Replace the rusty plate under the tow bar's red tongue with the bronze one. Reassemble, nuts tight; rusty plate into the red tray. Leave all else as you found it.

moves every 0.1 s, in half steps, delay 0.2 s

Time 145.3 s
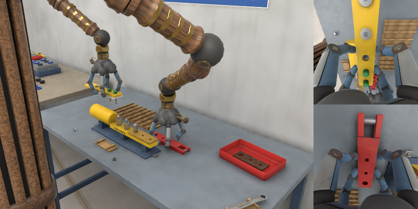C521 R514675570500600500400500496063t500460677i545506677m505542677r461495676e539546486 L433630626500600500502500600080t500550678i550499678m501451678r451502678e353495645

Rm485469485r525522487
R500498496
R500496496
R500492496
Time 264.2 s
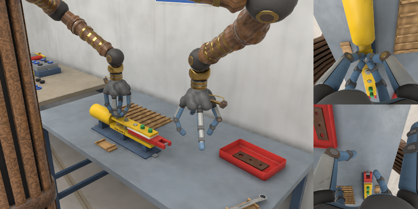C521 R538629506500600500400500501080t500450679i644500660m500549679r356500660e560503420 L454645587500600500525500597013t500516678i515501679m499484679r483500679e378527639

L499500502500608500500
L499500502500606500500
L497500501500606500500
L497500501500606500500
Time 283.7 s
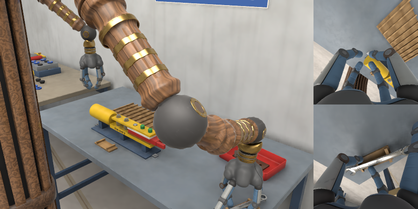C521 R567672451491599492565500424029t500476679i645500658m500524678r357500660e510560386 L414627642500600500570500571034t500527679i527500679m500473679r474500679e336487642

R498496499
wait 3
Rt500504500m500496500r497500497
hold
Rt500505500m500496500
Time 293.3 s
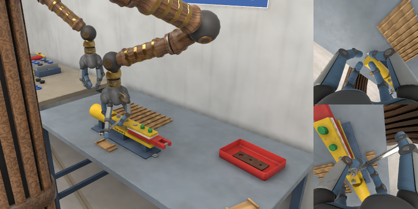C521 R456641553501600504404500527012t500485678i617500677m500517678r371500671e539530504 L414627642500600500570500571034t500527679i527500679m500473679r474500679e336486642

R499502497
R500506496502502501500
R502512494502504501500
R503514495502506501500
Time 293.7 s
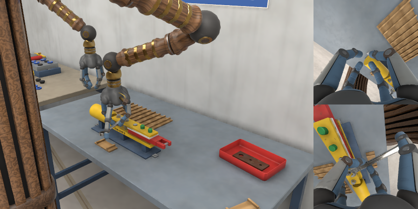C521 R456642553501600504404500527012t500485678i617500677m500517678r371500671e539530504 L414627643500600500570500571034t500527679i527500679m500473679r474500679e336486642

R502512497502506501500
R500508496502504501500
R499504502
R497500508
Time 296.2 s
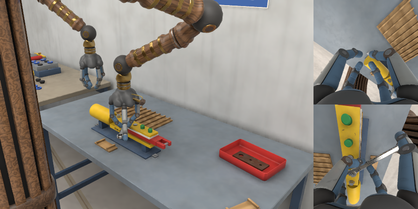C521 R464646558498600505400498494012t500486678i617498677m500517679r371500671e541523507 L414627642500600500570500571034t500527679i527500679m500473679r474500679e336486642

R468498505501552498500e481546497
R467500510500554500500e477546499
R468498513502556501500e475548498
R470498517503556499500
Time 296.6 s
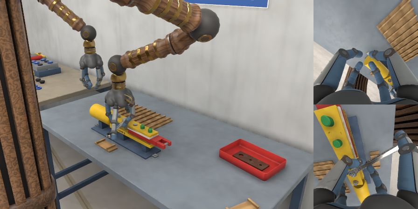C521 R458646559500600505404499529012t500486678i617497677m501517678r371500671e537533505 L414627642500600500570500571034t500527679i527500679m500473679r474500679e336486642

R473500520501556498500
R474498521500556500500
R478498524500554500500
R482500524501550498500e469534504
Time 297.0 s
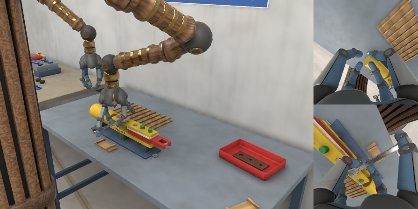C521 R451646563502600504424499566012t500485678i617496677m501517678r371500671e531543505 L414627642500600500570500571034t500527679i527500679m500473679r474500679e336486642

R485500524503546499500e472528506
R488498523503540499500
R490498522502536501500
R493498522502534501500m498468478
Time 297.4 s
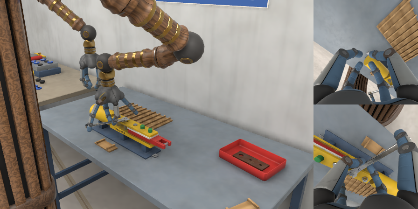C521 R448646567504600503448499586012t500485678i617493677m501517678r371500671e526548505 L414627642500600500570500571034t500527679i527500679m500473679r474500679e336486642

R494498520503530499500
R497498515501522498500
R500498512500514500500
R499498509502512501500
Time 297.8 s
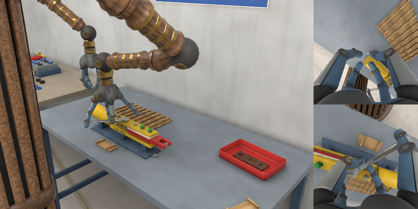C521 R447646571505600503470499595012t500485678i617492677m501516678r371500671e522553505 L414627642500600500570500571034t500527679i527500679m500473679r474500679e336487642

R500498507502512501500
R499498509503512499500
R501498510503512499500
R501498510502512501500
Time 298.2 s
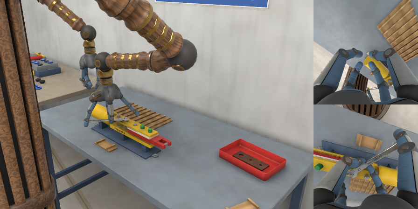C521 R446646572504600502474499597012t500485678i617491677m501516678r371500671e521554505 L414627642500600500570500571034t500527679i527500679m500473679r474500679e336487642

R501498510502512501500
hold
R502498508501510498500
R501498510500512500500
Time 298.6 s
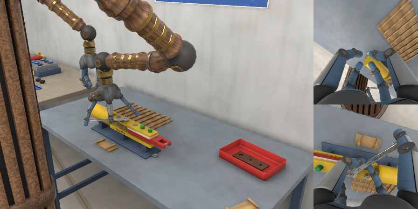C521 R446646573504600502479499598012t500485678i617491677m501516678r371500671e521555505 L414627642500600500570500571034t500527679i527500679m500473679r474500679e336487642

R501498510502512501500
R501498510503514499500
R501498513503518499500e491502506
R502498516502520501500
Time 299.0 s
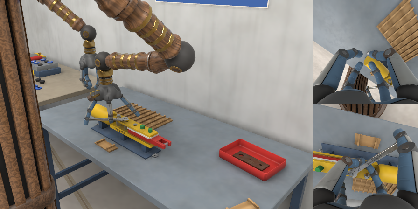C521 R446646574505600502482499598012t500485678i617491677m501516678r371500671e520556505 L414627642500600500570500571034t500527679i527500679m500473679r474500679e336487642

R502498516502520501500
Rt500522486m497469479
R502498511503512499500
R502498511503512499500
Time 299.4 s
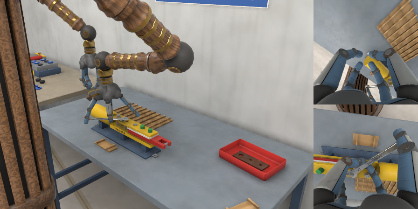C521 R446646575505600501492499600012t500485678i617490676m501516678r371500671e518556506 L414627642500600500570500571034t500527679i527500679m500473679r474500679e336487642

R503498509502512501500
R503498509500512500500
R503498509501512498500
R502498511503512499500
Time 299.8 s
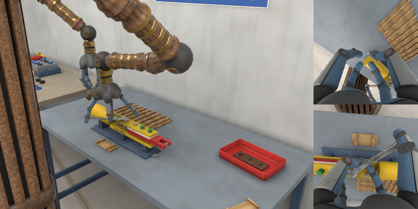C521 R446646576505600501495499600012t500485678i617490676m501516678r371500671e518557506 L414627642500600500570500571034t500527679i527500679m500473679r474500679e336487642

hold
R503498509502512501500
R503498509
R503498509503512499500
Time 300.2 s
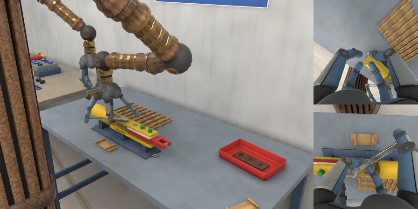C521 R446646576505600501498499600012t500485678i617490676m501516678r371500671e517557506 L414627642500600500570500571034t500527679i527500679m500473679r474500679e336487642

R504498512503512499500
R504498512500512500500
R503498509500512500500
R503498509503512499500
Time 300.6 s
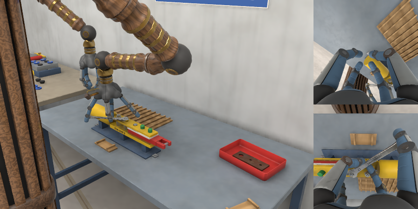C521 R446646577505600501501499600012t500485678i617490676m501516678r371500671e517558506 L414627642500600500570500571034t500527679i527500679m500473679r474500679e336487642

R505498510503512499500
R505498510502512501500
R505498510502512501500
R506498513503516499500
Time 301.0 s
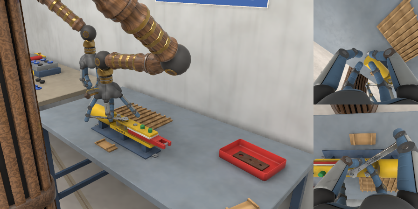C521 R446646577505600500504499600012t500485678i617489676m501516678r371500671e516558506 L414627642500600500570500571034t500527679i527500679m500473679r474500679e336487642

R505498515503518499500
hold
hold
Rt501522485m497470479
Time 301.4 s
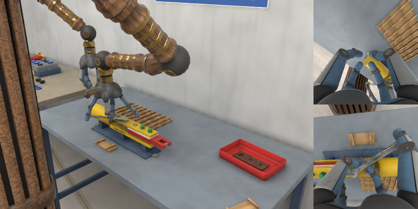C521 R446646578505600500509499600012t500485678i617489676m501516678r371500671e516559506 L414627642500600500570500571034t500527679i527500679m500473679r474500679e336487642

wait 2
R505498503502502501500
R506498499502494501500
R505498496501490498500
R504498493501490498500e507488507
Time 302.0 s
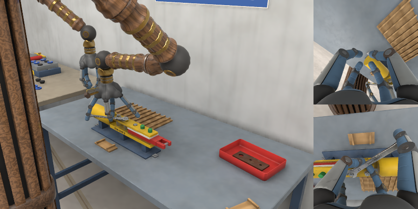C521 R446646578505600501506499600012t500485678i617493677m500516678r371500671e516559505 L414627642500600500570500571034t500527679i527500679m500473679r474500679e336487642

hold
R505498496500500500500
hold
hold
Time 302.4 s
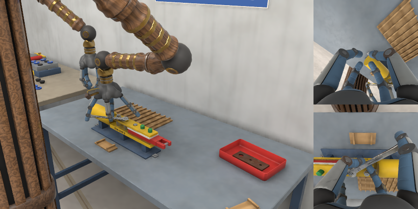C521 R446646578505600501501499600012t500485678i617497677m500516678r371500671e517557506 L414627643500600500570500571034t500527679i527500679m500473679r474500679e336486642

R503498495500496500500
R503498492500492500500
R504498491500490500500
R499498490500490500500t501521487i499502500
R495498492
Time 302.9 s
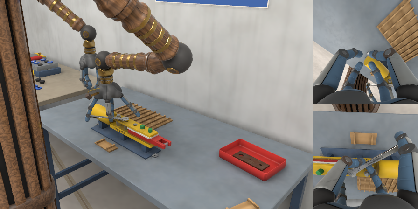C521 R446646577505600502496499600012t500485677i616498677m499517678r371500671e518557506 L414627643500600500570500571034t500527679i527500679m500473679r474500679e336486642

R491498492
R484498492
R479498491
R477494492
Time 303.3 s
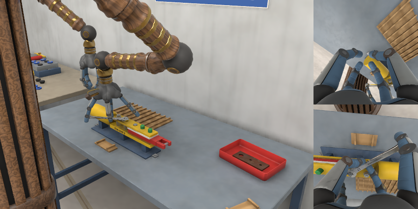C521 R445646576505600502493499600012t500486678i615498677m499517678r371500671e518557506 L414627643500600500570500571034t500527679i527500679m500473679r474500679e336486642

R479488491
R485482493500500500500
R490480494500496500500
R496486483500484500500
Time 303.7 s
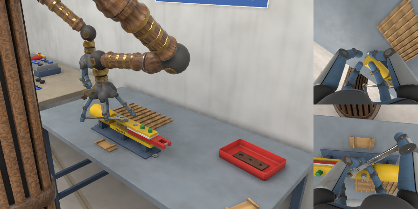C521 R440644575505600502493499600012t500485678i615499677m498517678r371500671e516557508 L414627642500600500570500571034t500527679i527500679m500473679r474500679e336486642

R503492473500472500500t501521486m501469478e522480500
R510494462502458501500e533470497
R516496453500446500500e540466493
R520496451500442500500e540462493
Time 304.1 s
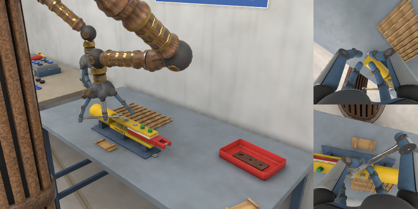C521 R440642571505600503477498597012t500485678i615500677m499517678r371500671e518555508 L414627643500600500570500571034t500527679i527500679m500473679r474500679e336486642

R522496455500446500500e539460494
R519496467499460502500
R513498480497474501500
R505498489498488499500
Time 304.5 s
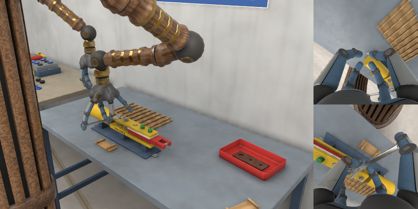C521 R444642562503600505440498580012t500485678i615499677m499517678r371500671e527547506 L414627642500600500570500571034t500527679i527500679m500473679r474500679e336486642

hold
hold
hold
hold
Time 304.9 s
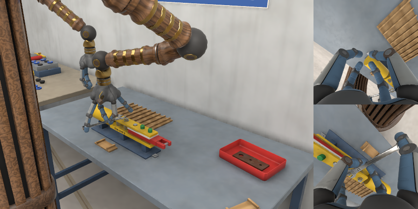C521 R445642560503600505433499574012t500485678i615499677m499517678r371500671e530544505 L414627643500600500570500571034t500527679i527500679m500473679r474500679e336486642

R499502497499500502500
R499506497498502503500
R498512499498504503500
R498516499498506503500
R498512499498506503500
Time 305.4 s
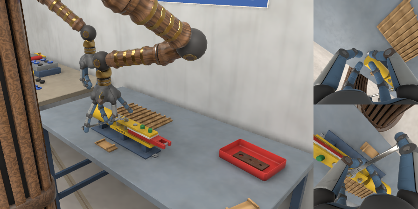C521 R445643560502600503434499575012t500485678i615499677m499517678r371500671e529546505 L414627642500600500570500571034t500527679i527500679m500473679r474500679e336486642

R500508500m502468478
R501504503
R503500507
R505498508
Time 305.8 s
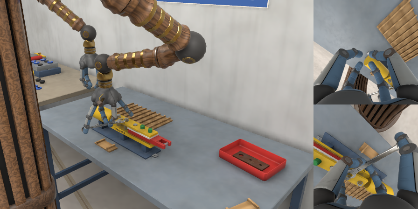C521 R445646561500600502437499577012t500485678i615499677m499517678r371500671e528547504 L414627643500600500570500571034t500527679i527500679m500473679r474500679e336486642

R506500506
R510500499500496500500
R514498493500492500500
R519498486500480500500
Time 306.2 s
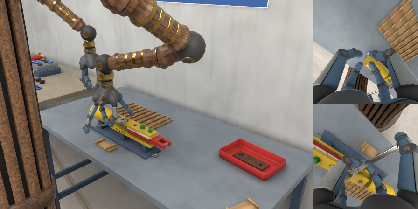C521 R446646563500600502436499577012t500485678i615499677m499517678r371500671e529547504 L414627643500600500570500571034t500527679i527500679m500473679r474500679e336486642

R521498482500470500500e519470503
R522498484500466500500e521466504
R524498485500468500500e518468505
R520498491500474500500
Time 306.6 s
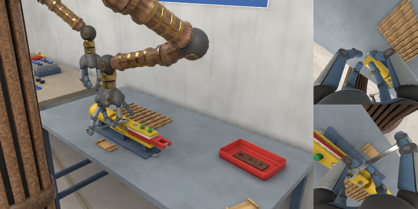C521 R449646561499600502426498567012t500486678i616498677m500517678r371500671e531543504 L414627642500600500570500571034t500527679i527500679m500473679r474500679e336486642

R517498496500480500500
R511498502500488500500
R507498504500494500500
R504496505
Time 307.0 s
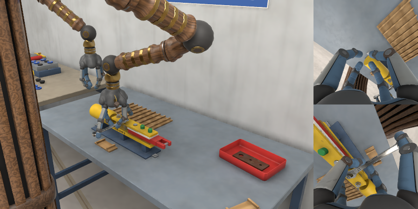C521 R453646559499600501413498549012t500486678i616498677m500517679r371500671e535537504 L414627642500600500570500571034t500527679i527500679m500473679r474500679e336486642

R503496507
R503498507
hold
R503498499
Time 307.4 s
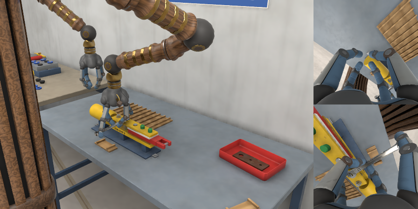C521 R454646560499600501412498547012t500486678i616498677m500517678r371500671e535537505 L414627642500600500570500571034t500527679i527500679m500473679r474500679e336486642

R501498498
hold
hold
R494498501500514500500 L499498497
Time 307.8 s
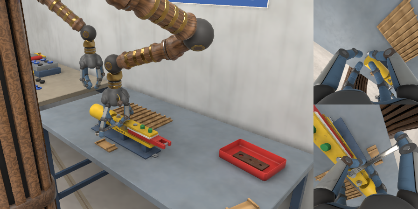C521 R454646561499600501412498547012t500486678i616498677m500517678r371500671e535537505 L414627642500600500570500571034t500527679i527500679m500473679r474500679e336486642

R487498506500526500500
R484500511500534500500
R479498515502536501500
R476498518502536501500
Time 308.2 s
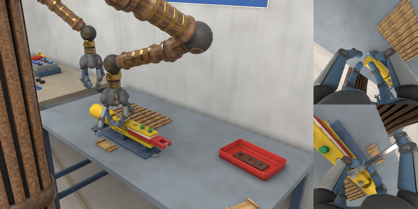C521 R453647562499600501420499560012t500485678i616489676m501516678r371500671e533540504 L414627642500600500570500571034t500527679i527500679m500473679r474500679e336486642

R478500519500534500500e480522506
R483498515502528501500e485516505
R485498512502520501500
R488498511502516501500
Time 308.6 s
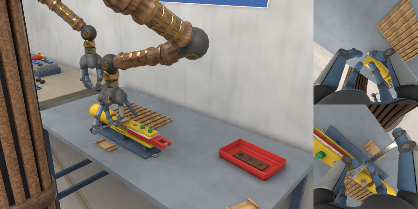C521 R451646564500600501432499573012t500484678i616488676m501516678r371500671e530544505 L414627642500600500570500571034t500527679i527500679m500473679r474500679e336486642

R489498510502516501500
R489498510503516502500
R488498511503516502500
R488498511502516501500
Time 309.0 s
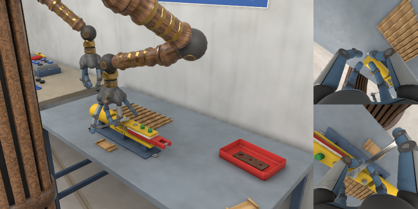C521 R450647565500600501436499577012t500484678i616487676m501515678r371500671e529545505 L414627642500600500570500571034t500527679i527500679m500473679r474500679e336487642

R488498511502516501500
R490498512502516501500
R491498511502516501500
R491498511502516501500
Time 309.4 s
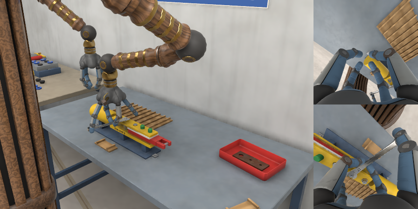C521 R450647566501600501440500580012t500484678i616487676m501515678r371500671e528546505 L414627642500600500570500571034t500527679i527500679m500473679r474500679e336487642

R490498512503516502500
R489498514503520502500
R489498514502522501500
R487498516502522501500
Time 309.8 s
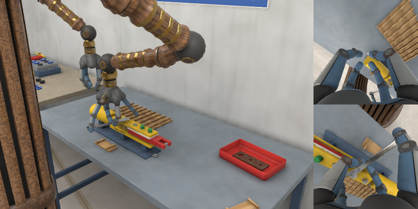C521 R449647567501600501445499583012t500484678i616486676m501515678r371500671e528547505 L414627642500600500570500571034t500527679i527500679m500473679r474500679e336487642

R489498517503522502500
R490498515503520502500
R491498513502518501500
R492498512502516501500
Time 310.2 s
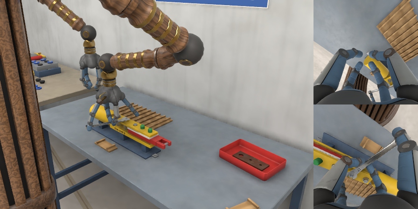C521 R448647568500600501451499587012t500484678i616486676m501515678r371500671e526549505 L414627642500600500570500571034t500527679i527500679m500473679r474500679e336487642

R492498512
R492498512503514502500
R491498513503516502500
R490498515502520501500
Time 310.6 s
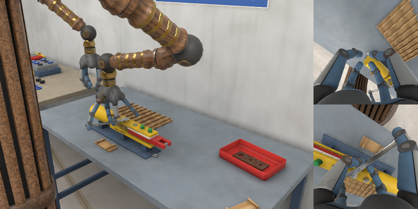C521 R448647568501600501454499589012t500484678i616485676m501515678r371500671e526550505 L414627642500600500570500571034t500527679i527500679m500473679r474500679e336487642

R491498518502524501500
R491498518503524502500
R491498518503524502500e489508502
R493498519502524501500
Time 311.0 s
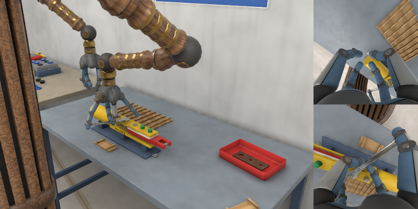C521 R448647569501600501461500592012t500484678i616484676m501515678r371500671e524551504 L414627642500600500570500571034t500527679i527500679m500473679r474500679e336487642

R499498497500498500500
R499498497
hold
R498498503502510501500
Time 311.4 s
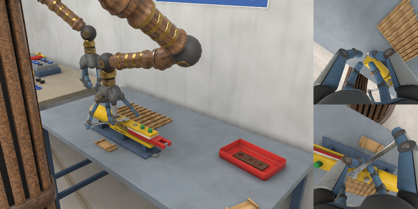C521 R448647569501600500458500591012t500484678i616488676m501516678r371500671e525550505 L414627643500600500570500571034t500527679i527500679m500473679r474500679e336487642

hold
R497498505502512501500
R495498511502522501500
R493496515502528501500
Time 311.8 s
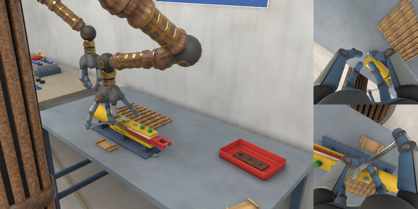C521 R448647569501600500459500591012t500485678i616487676m501516678r371500671e525550505 L414627642500600500570500571034t500527679i527500679m500473679r474500679e336486642

hold
hold
hold
R496496509502510501500
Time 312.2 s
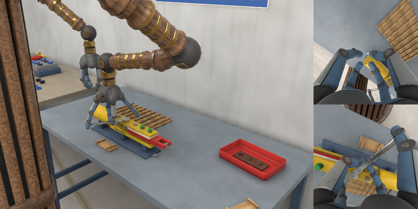C521 R448647569501600500465500594012t500484678i615481676m502515678r371500671e524552504 L414627642500600500570500571034t500527679i527500679m500473679r474500679e336486642

R498496506502504501500
R499498502502496501500
R501498498502490501500
R503496495500490500500
